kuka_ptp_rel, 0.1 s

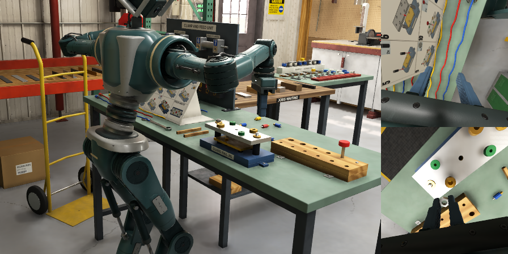R joints 85 105 -73 131 -82 99 -126, 264 -425 165, 1 -2 -100, 47 88 -2, 16. L joints 102 108 -81 139 -77 106 -58, 227 392 181, 0 0 -100, -100 0 0, 50. Torso joints 419. Base. Camera -748 -1394 506, 57 77 -28, 81 -59 3

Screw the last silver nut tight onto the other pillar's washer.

R: PTP_REL {A1 -0.45, A2 2.79, A3 -1.24, A4 1.01, A5 -0.88, A6 -1.60, A7 -4.17}
R: GRIP(0.0)
